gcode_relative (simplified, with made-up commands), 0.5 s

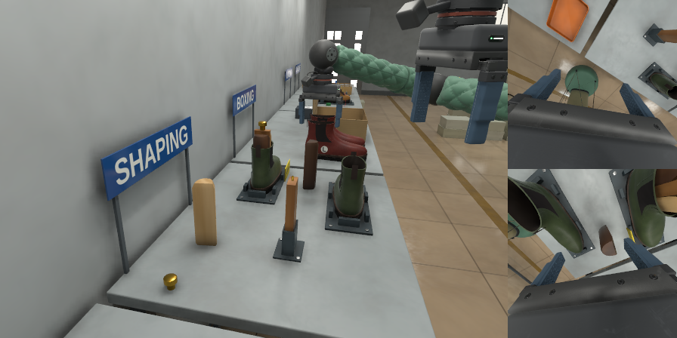R 614 -661 261, 0 4 -100, 81 -58 -2, 110. L 641 -27 401, 0 0 -100, 0 -100 0, 110. Camera 950 390 502, -11 -93 -35, -99 11 0

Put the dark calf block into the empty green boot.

T1 G91 G1 X2.5 Y-12.4 Z-2.4 A-0.8 B0.0 C2.7 S110.0
